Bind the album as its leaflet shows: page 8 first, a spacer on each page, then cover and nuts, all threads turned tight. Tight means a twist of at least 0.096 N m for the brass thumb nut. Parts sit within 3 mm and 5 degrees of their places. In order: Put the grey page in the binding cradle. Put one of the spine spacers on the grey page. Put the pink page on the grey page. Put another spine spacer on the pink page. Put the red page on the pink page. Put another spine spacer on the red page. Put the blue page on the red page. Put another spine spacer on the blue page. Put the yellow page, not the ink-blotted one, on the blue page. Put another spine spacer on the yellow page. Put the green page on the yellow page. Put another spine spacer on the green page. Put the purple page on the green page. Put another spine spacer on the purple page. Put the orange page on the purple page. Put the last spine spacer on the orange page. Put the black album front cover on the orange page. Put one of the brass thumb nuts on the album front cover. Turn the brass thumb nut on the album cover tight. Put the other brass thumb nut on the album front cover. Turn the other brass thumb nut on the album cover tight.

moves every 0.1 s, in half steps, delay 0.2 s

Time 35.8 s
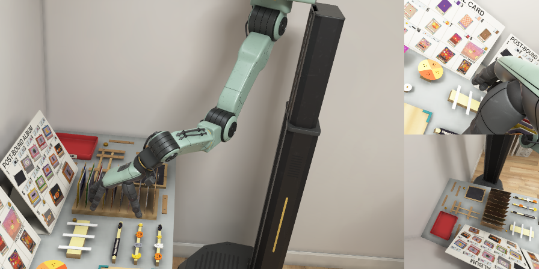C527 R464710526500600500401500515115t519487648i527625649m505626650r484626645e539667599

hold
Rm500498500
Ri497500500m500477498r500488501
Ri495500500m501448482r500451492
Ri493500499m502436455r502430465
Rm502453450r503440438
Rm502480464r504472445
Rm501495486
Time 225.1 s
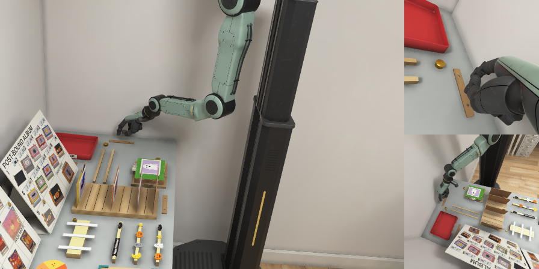C527 R453757723497600502420496559000t541593614i537632645m507548577r487545571e542671653

R520498501502482500500
R510498502500490500500
R502500500
R498502500500500500500
hold
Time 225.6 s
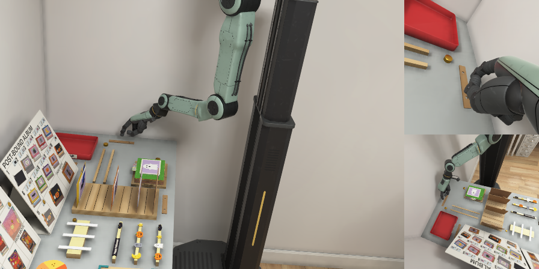C527 R458756723496600502412495547000t541593614i537632645m507548577r487545571e544671652

hold
R500514498
R502528499
R502528499
R500522498
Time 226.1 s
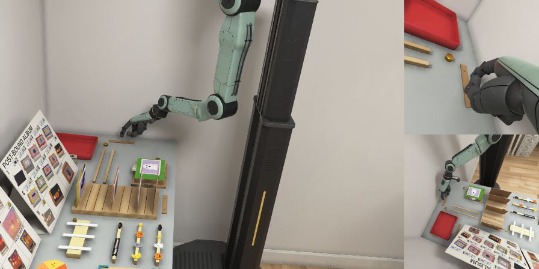C527 R458759723496600502412495547000t541593614i537632645m507548577r487545571e543671653

R500520498
R499516498
R494508490
R493502480
R492502475
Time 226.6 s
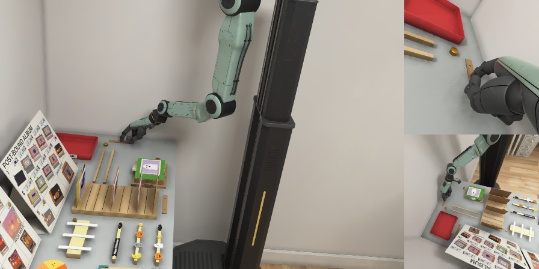C527 R457764722495600503412494547000t541593614i536632645m507548577r487545571e542671654

R491500479i501499501
R495488488
R497472497498502500500i501498501
R486458505498512500500i500499500
R475456508499520498500
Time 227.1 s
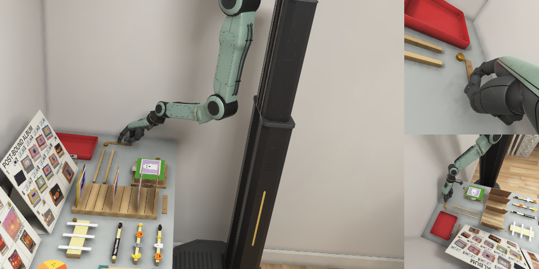C527 R455761718495600502412495548000t541593614i537632645m507548577r487545571e544671651

R466470512499528498500
R462486513500532498500
R460492512500532500500
R459490514498534500500
R457490516498534500500
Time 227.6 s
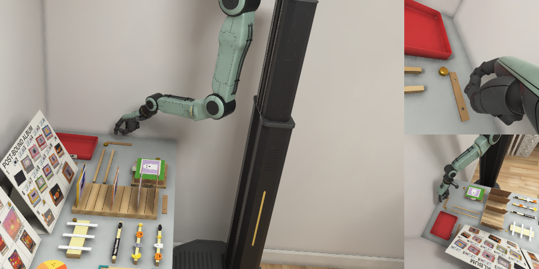C527 R446754721497600502430497571000t541593614i537631645m507548577r487545571e540671654

R464492512500530498500
R473492508500524498500
R482494506500514500500
hold
hold
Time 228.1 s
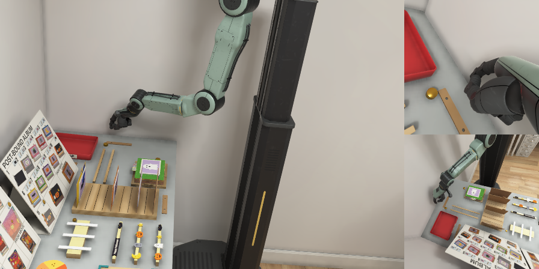C527 R438752724499600502447497585000t541593614i537631645m507548577r487545571e530670659

hold
hold
Rt500499500
Rt499488513i496500501m500500501
Rt495459531i490497502m500501505r500501502
Rt489428536i486495503m501501507r500502505
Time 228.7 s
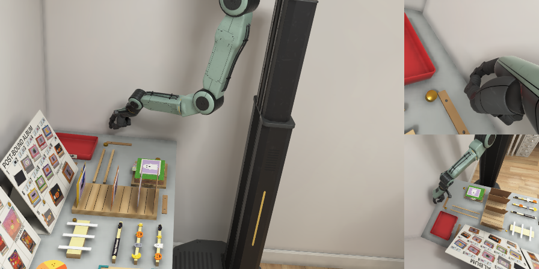C527 R438752724499600502447497585000t541593614i537631645m507548577r487545571e530670659

Rt485421523i490494502m501503509r500503507
Rt484441506i492496501r500502505
Rt488461496m500503505r500501504
Rm500502503
Rt497489497
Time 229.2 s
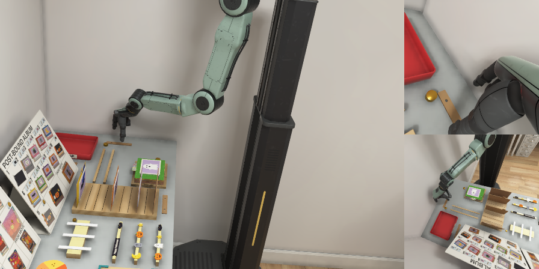C527 R438752724499600502447497585064t524503651i521623649m508551587r487548578e530670659

Rt499502500i500498501
R500502500500502500500t500508501i500494501
R500502500500506500500t500511501i500491501
R500502500500508500500t500511500i500490500
R500504500500510500500t500511500i500490500
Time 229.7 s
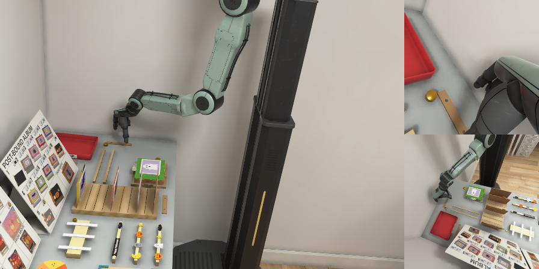C527 R438752724499600502448497586071t520495649i520618650m508553589r487548580e530670659

R500506500498512500500t500510500i500490500
R498506500498514500500t500510495i500490496
R498506500500516500500t500511488i500490490
R498506500500518500500t501510485i501490486
R500508500499518498500t501506487i502491484
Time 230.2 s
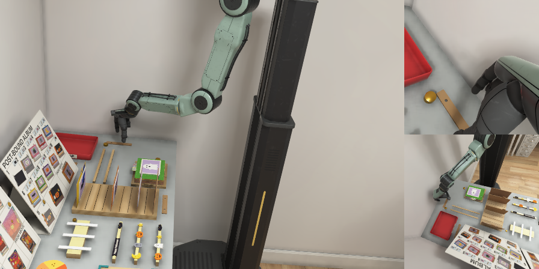C527 R438753724499600502460498592042t520515644i520598646m508553589r487548580e527670660

R500508500499518498500t502506491i502491490
R498508500500520500500t501508495i502491495
R500508500500520500500t501510497i502490499
R500508500498520500500t500509499i501495500
R498506500500518500500i500495500
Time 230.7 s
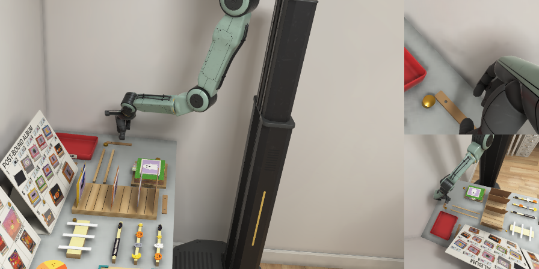C527 R438756724499600501476499597024t522526629i523584631m508553589r487548580e522668661

R500504500500516500500t500501500
R500506500498514500500i500498500
R498504500498512500500t500501500
R500504500500510498500t500500499i500499499
R500504500500508498500t501502499i501496499m500500498r500501498
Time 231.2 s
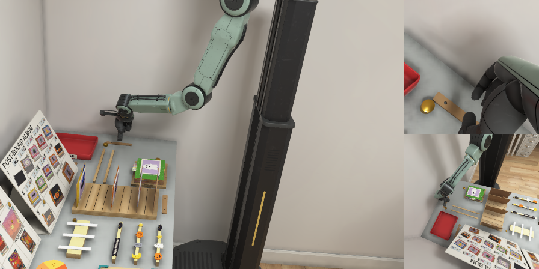C527 R437757724499600500492500600015t522532629i523578631m508553589r487548580e517667663

Rt500502500i500500501m499500500r500501500
R500500500500502500500t500502500i500499500
Ri500502500m500500501r500500501
R500500500i500501500
hold
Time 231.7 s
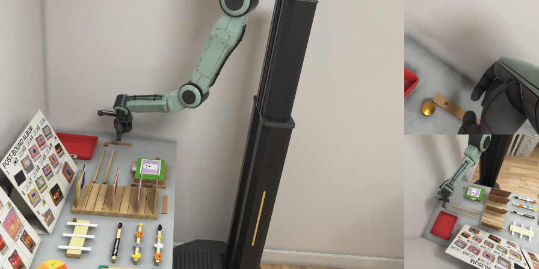C527 R437758724500600500497500600011t522535628i524577630m507553589r487549580e516667663

R500502500
R500512500
R500522500
R500528500
R500530500
R500526500
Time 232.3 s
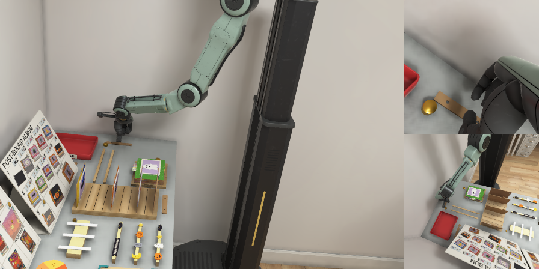C527 R437761724500600500497500600011t522535628i524578631m508553589r487549580e513666664

R500518500
R500510500
hold
hold
Rt500501500i500499500
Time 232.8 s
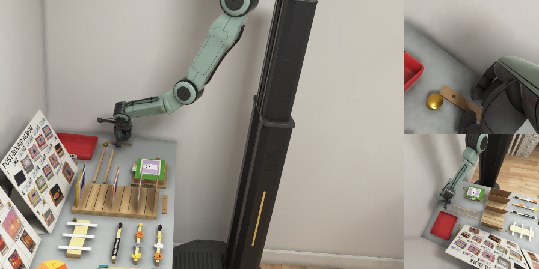C527 R437767724500600500497500600011t522535628i524578630m508553589r487549580e510664665

Rt500504500i500496500
Ri500495500
R500500498t500504500
Ri501496501
R500500500i501496500
Rt500498499i500499499
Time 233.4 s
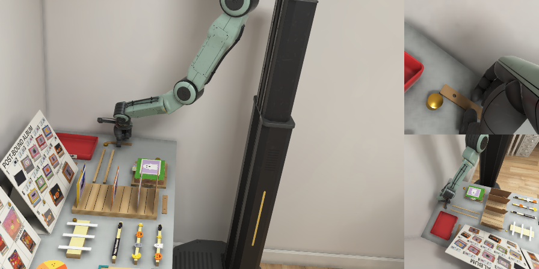C527 R437767724500600500497500600005t522539628i524573630m508553589r487549580e511665665

Rt500501498i500498498m500500498r500500498
Rt500504498i500496498m500500496r500500496
hold
R500502500t501506498i501495498m500500496r500500497
R500502500i501494498m500500496r500500497
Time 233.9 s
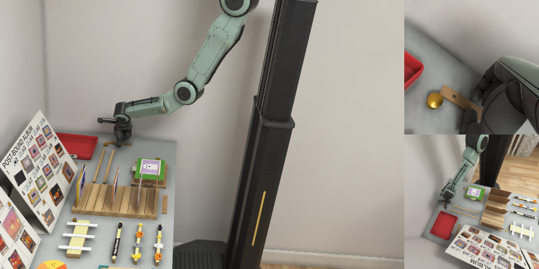C527 R438767724500600500497500600005t522538628i524572630m508553586r487549577e511665665

Rm500500496r500500497
Rm500500496r500500497
Rm500500496r500501497
hold
Rm500500497r500501497
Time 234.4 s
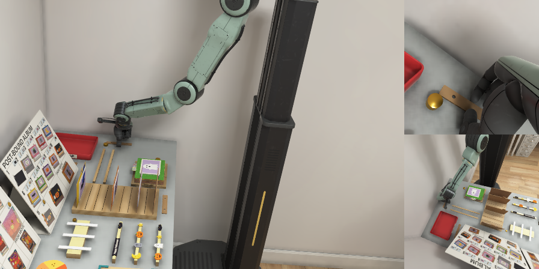C527 R437767724500600500497500600005t522538628i524572630m508553580r487549572e510665665

R500500500
R500490500m500501498r500501497
R500476498500498500500
R504460493500492500500
R510450486500484500500
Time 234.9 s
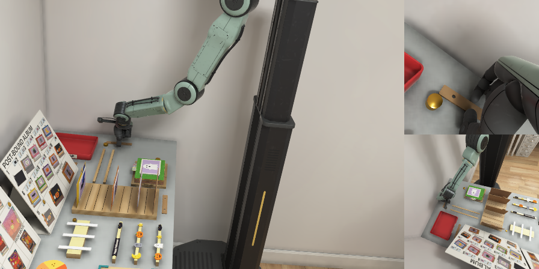C527 R437765724500600500497500600006t522538628i524571631m508553576r487551568e513665664

R516458471500468502500
R523478456501452502500
R529492450501442502500
R530494448501440502500
R527492451501444502500
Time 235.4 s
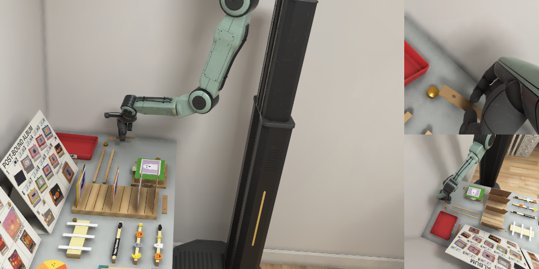C527 R442755716499600501468499595006t522538628i524571631m508554576r487551567e534671656

R524494454501448502500
R523496458501452502500
R522496462500456502500
R521494464500458502500
R520494464499460504500
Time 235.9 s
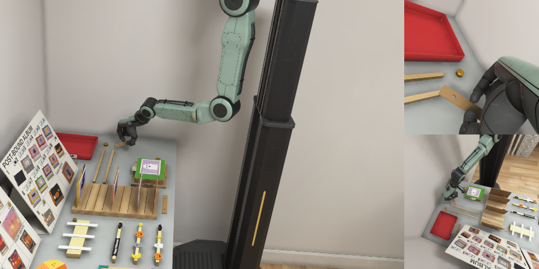C527 R449754703498600502426497567006t522538628i524571631m508554576r487551567e550671648

R520496464497460503500
R519496466498460501500
R519496468500460502500
R520496464500458502500
R520494464500456502500
